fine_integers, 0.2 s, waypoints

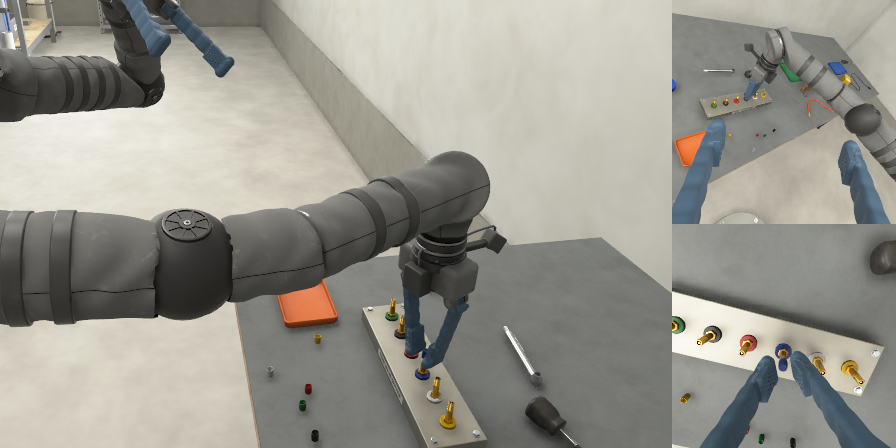R 696 -35 923, 1 1 -100, 52 -85 0, 16. L 385 179 1274, 56 -64 -53, -53 -76 37, 124. Camera 467 -668 1469, 13 87 -47, 99 -12 5
69624,-3500,92304,-30196,-8446,-112,1599,38541,17854,127398,22774,-4666,10317,12400

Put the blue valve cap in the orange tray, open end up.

69529,-3393,92204,-31070,-4298,-124,1599,38544,17852,127400,22776,-4666,10319,12400
